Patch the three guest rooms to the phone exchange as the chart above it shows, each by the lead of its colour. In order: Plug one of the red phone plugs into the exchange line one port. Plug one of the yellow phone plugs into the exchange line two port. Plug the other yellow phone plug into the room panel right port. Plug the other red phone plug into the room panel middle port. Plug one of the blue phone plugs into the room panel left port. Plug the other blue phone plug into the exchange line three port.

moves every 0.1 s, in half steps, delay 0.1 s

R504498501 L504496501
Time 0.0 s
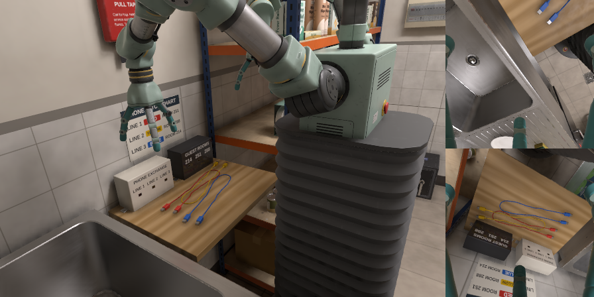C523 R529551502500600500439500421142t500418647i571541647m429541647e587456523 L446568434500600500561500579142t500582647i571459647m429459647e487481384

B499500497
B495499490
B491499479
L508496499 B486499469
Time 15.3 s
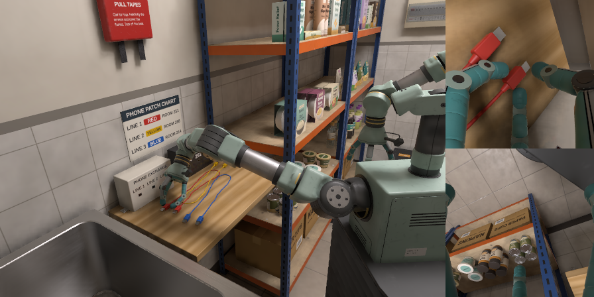C523 R624624483500600500400500501142t500418647i571541647m429541647e675529450 L439648474465570437467428439022t500520645i516492645m484491645e488583451

L503504497t500488495i485507492m515507492
Lt500502501i503495502m497495502
Li506493504m494493504
Lt500508504i507491505m493491505
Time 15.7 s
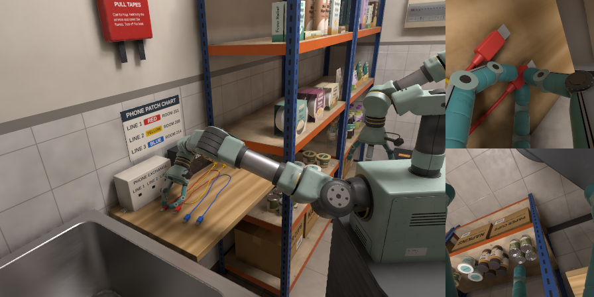C523 R624624484500600500400500501142t500418647i571541647m429541647e675529451 L439649474465570437467428439014t500516644i514496643m486496644e488583451

Li507490504m493490504
Li507490504m493490503
Li508489504m493489503
Li508489504m493489504
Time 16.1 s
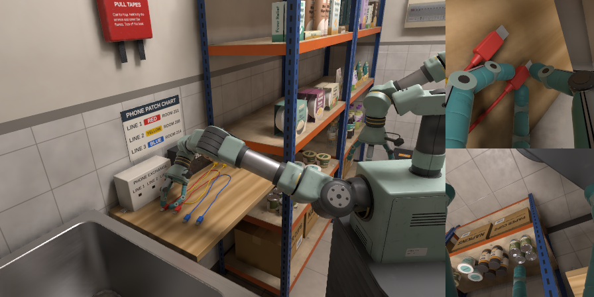C523 R624624483500600500400500501142t500418647i571541647m429541647e675529451 L439649474465570437467428439021t500521647i516493645m484493645e488583451

Li490503499m509503500
Li484507492m514506494
Li485506492
Li489502494m511501495
Li489499495m511497496
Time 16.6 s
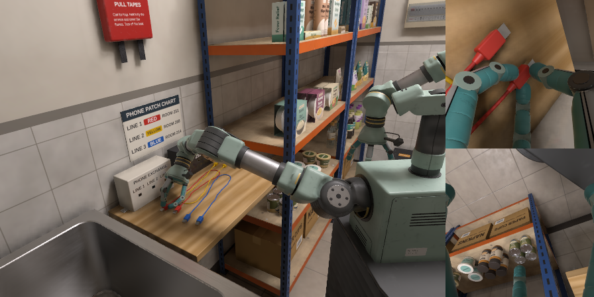C523 R623624484500600500400500501142t500418647i571541647m429541647e675529451 L439650474465570437467428439015t500521647i512498644m487498644e488583451

hold
hold
hold
hold
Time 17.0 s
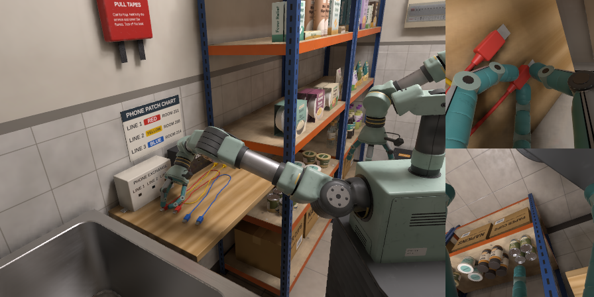C523 R624624484500600500400500501142t500418647i571541647m429541647e675529450 L439649474465570437467429438016t500521647i512497644m486497645e488583451

hold
L503496497
L503490497
L506482495
L509472491502502499500
L511456486502510499500e497474470
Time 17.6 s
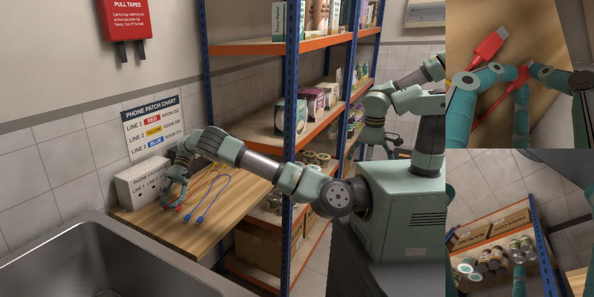C523 R623624484500600500400500501142t500418647i571541647m429541647e675529451 L439648474466570437467429438016t500521647i512496644m486495645e488581450

L513442481500522500500e497462451
L511438477500538500500
L509444476500550500500
L503454477500560500500
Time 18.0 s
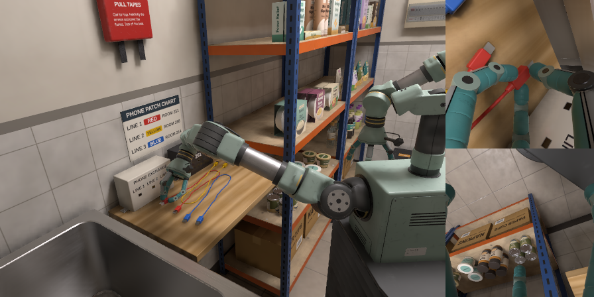C523 R624624483500600500400500501142t500418647i571541647m429541647e675529451 L441638471455571445456429445016t500521647i512496644m486495645e487573437

L499464478500566500500
L495472480500570500500
L492478482500570500500
L490484483500570500500
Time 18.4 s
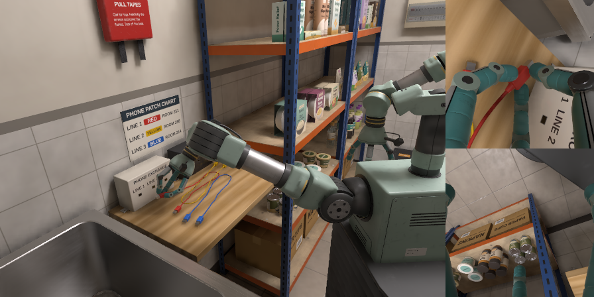C523 R624624484500600500400500501142t500418647i571541647m429541647e675529451 L439632468436571470436429469016t500521647i512496644m486495645e487569416

L486490484499570498500
L485494487499570498500
L482496489500568500500
L478500490500568500500
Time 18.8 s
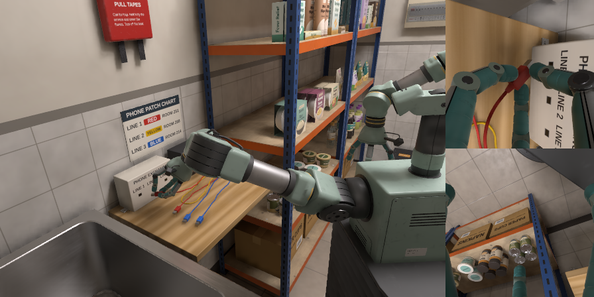C523 R624624483500600500400500501142t500418647i571541647m429541647e675529451 L436631466430571501429430501016t500521647i512496644m486495645e488571396

L473504490500568500500
L473510495500564500500
L472512497502554499500
L471516504502540499500
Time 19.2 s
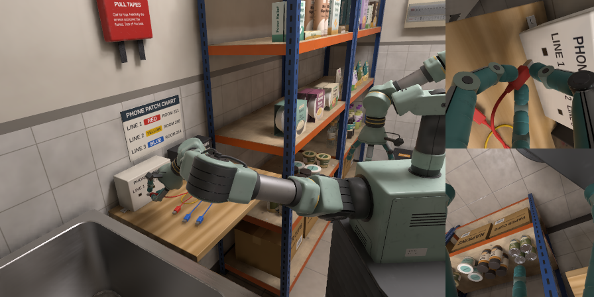C523 R624624483500600500400500501142t500418647i571541647m429541647e675529451 L431633466437572530436430531016t500521647i512496644m486495645e490578381

L473518508500526500500
L480518509500514500500
L487512506
hold
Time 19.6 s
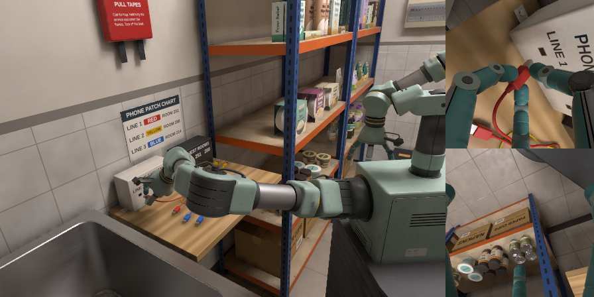C523 R624624484500600500400500501142t500418647i571541647m429541647e675529451 L426637468443572540441430541016t500521647i512496644m486495645e488582381

L499498498
hold
hold
hold
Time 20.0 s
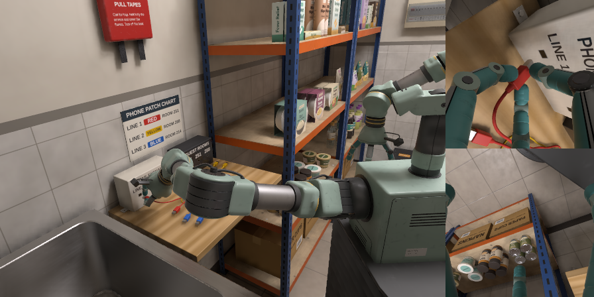C523 R624624483500600500400500501142t500418647i571541647m429541647e675529451 L426637468443572540441430541016t500521647i512496644m486495645e488582381

hold
hold
L502496499
hold
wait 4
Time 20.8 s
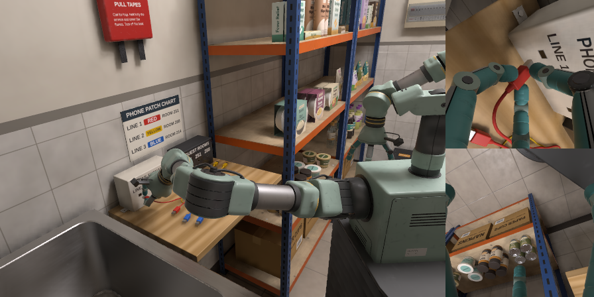C523 R624624484500600500400500501142t500418647i571541647m429541647e675529451 L426637468443572540441430541016t500521647i512496644m486495645e488582381

L496496502503502497500
L490492507508504494500
L486492509509504491500
L488492508508504494500
L492494506505502496500
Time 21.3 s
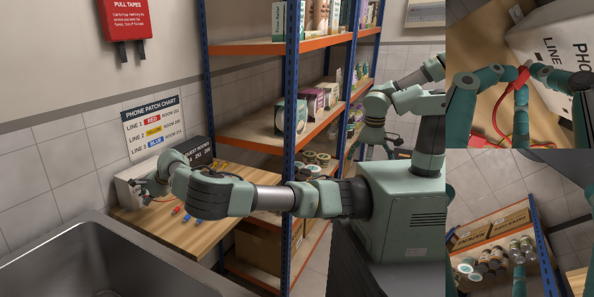C523 R624624483500600500400500501142t500418647i571541647m429541647e675529451 L424637470447572544439431539016t500521647i512496644m486495645e487585381

L494494505504502498500
L494498507
L493502510
L494502507497500503500
